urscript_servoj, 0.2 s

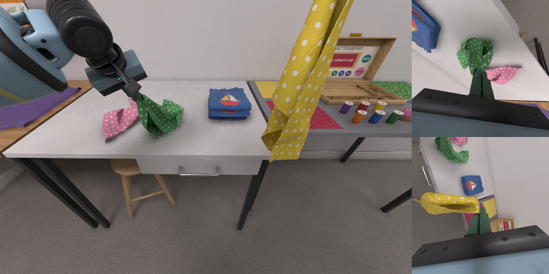R joints 163 38 -66 87 88 -100 -42, 541 -203 1269, 73 17 -66, 67 1 74, 2. L joints 136 37 -79 92 71 -88 -96, 665 203 977, 55 1 -83, -42 86 -27, 2. Torso joints 266. Base. Head 0 40. Camera 241 0 1176, 77 0 -64, 0 -100 0
servoj([2.8523, 0.6570, -1.1574, 1.5235, 1.5300, -1.7370, -0.7383]) # right
rq_move(251) # right
servoj([2.3679, 0.6480, -1.3774, 1.6048, 1.2357, -1.5307, -1.6811]) # left
rq_move(251) # left
set_torso([0.266])
set_base([0.000, 0.000, 0.0000])
set_head([0.0001, 0.6966])

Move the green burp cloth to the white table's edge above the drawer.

servoj([2.8522, 0.6575, -1.1572, 1.5246, 1.5293, -1.7361, -0.7376]) # right
rq_move(255) # right
servoj([2.3656, 0.6474, -1.3782, 1.6087, 1.2333, -1.5304, -1.6754]) # left
rq_move(255) # left
set_head([0.0001, 0.6940])
